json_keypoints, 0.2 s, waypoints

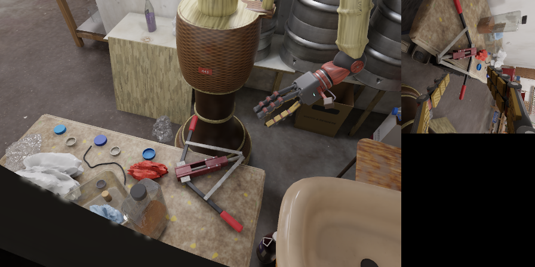R 456 288 195, 47 -67 -57, 33 -47 82, 79. Camera 1034 259 802, -59 -20 -79, -30 95 -2
{"arm": {"points": [399.6, 368.6, 263.4, 439.4, 311.1, 153.9, 472.4, 264.7, 235.4]}}

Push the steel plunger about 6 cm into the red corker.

{"arm": {"points": [399.7, 367.9, 263.5, 432.7, 319.6, 137.7, 479.1, 254.7, 252.0]}}
